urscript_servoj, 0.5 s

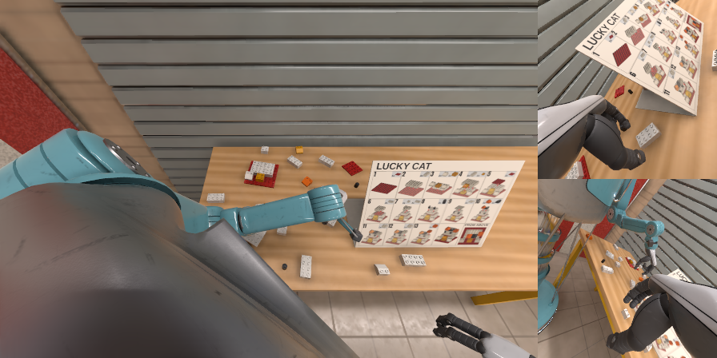R joints 4 50 -11 115 88 -70 -59, 343 -230 151, 3 17 -98, 17 97 17, 60, tips 15 10 125, 21 84 126, 4 85 125. L joints 16 14 -37 113 -10 -90 47, 437 125 115, 0 1 -100, -98 -18 0, 29, tips 15 -17 125, 15 -77 125, 6 -44 74. Torso joints 371. Base. Head 45 52. Camera 100 53 660, 43 44 -79, 71 -71 0
servoj([0.0616, 0.8738, -0.1956, 1.9987, 1.5368, -1.2157, -1.0362]) # right
rq_move(97) # right
set_thumb([0.015, 0.010, 0.125]) # right
set_index([0.021, 0.084, 0.126]) # right
set_middle([0.004, 0.085, 0.125]) # right
servoj([0.2864, 0.2368, -0.6484, 1.9759, -0.1758, -1.5698, 0.8256]) # left
rq_move(179) # left
set_thumb([0.015, -0.017, 0.125]) # left
set_index([0.015, -0.077, 0.125]) # left
set_middle([0.006, -0.044, 0.074]) # left
set_torso([0.371])
set_base([0.000, 0.000, 0.0000])
set_head([0.7856, 0.9085])

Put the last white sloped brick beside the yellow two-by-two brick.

servoj([0.0609, 0.8742, -0.1946, 1.9986, 1.5381, -1.2155, -1.0372]) # right
set_thumb([0.015, 0.009, 0.125]) # right
servoj([0.5227, 0.1628, -0.8806, 1.6974, 0.1995, -1.2541, 0.4119]) # left
set_base([0.000, 0.000, 0.0004])
